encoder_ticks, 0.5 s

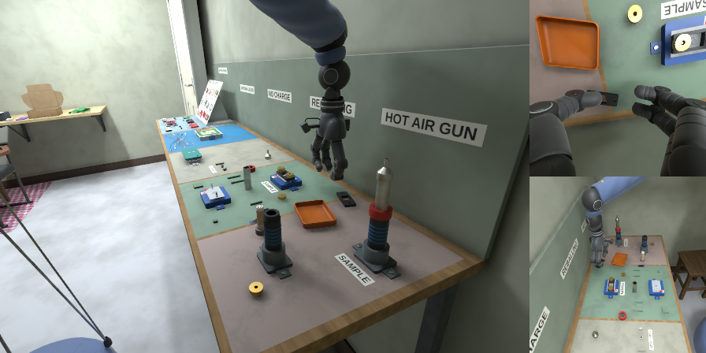R joints 92 28 -113 62 -72 13 55, 961 -311 74, -1 1 -100, 34 94 1, 47, tips 0 -35 158, 15 34 161, -15 34 161. Torso joints 750. Base. Camera 465 -853 383, 43 81 -39, 87 -49 -6
3099,2371,762,2751,1234,2193,2671,47,0,-35,158,15,34,161,-15,34,161,750,0,0,2048

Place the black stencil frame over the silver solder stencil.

3071,2328,745,2620,1251,2222,2654,47,0,-36,159,15,34,161,-15,34,161,752,0,0,2048
